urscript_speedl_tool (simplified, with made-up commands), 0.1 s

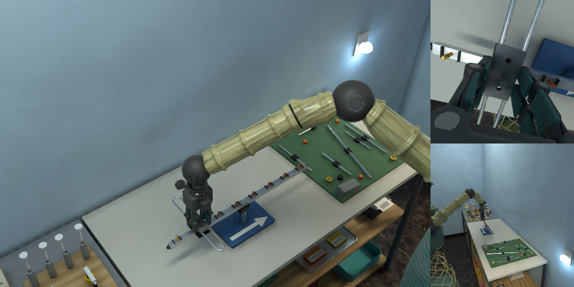R -59 1270 1049, 0 100 0, 80 0 60, 39. Base. Camera 2231, 0 67 75, 100 0 0

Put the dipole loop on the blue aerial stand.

speedl(in_tool([-0.001, 0.003, 0.047, 0.00, 0.00, 0.00]), a=5)
rq_move(188)
set_base([0.000, 0.000, 0.00])
